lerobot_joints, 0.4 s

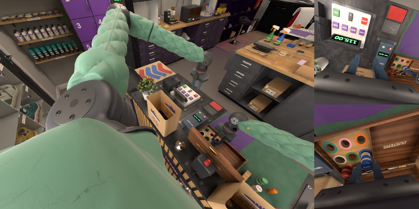R joints 75 18 -108 98 -88 73 81, 585 91 964, -34 1 -94, -3 -100 1, 29. L joints 105 64 -124 110 89 -68 44, 703 430 1133, 0 0 -100, 0 -100 0, 40. Torso joints 939. Base. Head 55 50. Camera 111 69 1693, 36 52 -77, 82 -57 -1
{"right_j1.pos": 75.3, "right_j2.pos": 18.1, "right_j3.pos": -107.9, "right_j4.pos": 98.4, "right_j5.pos": -87.7, "right_j6.pos": 72.6, "right_j7.pos": 80.9, "right_grip.pos": 26, "left_j1.pos": 104.8, "left_j2.pos": 64.4, "left_j3.pos": -124.3, "left_j4.pos": 109.5, "left_j5.pos": 88.8, "left_j6.pos": -68.1, "left_j7.pos": 43.6, "left_grip.pos": 36, "t1.pos": 938.7, "forward.pos": 0.0, "left.pos": 0.0, "turn_left.pos": 0.0, "pan.pos": 55.0, "tilt.pos": 50.0}

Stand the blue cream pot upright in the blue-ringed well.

{"right_j1.pos": 75.1, "right_j2.pos": 17.7, "right_j3.pos": -108.7, "right_j4.pos": 97.6, "right_j5.pos": -87.7, "right_j6.pos": 71.8, "right_j7.pos": 80.5, "right_grip.pos": 24, "left_j1.pos": 104.8, "left_j2.pos": 64.4, "left_j3.pos": -124.3, "left_j4.pos": 109.5, "left_j5.pos": 88.8, "left_j6.pos": -68.0, "left_j7.pos": 43.5, "left_grip.pos": 36, "t1.pos": 939.1, "forward.pos": 0.0, "left.pos": 0.0, "turn_left.pos": 0.0, "pan.pos": 55.0, "tilt.pos": 50.0}
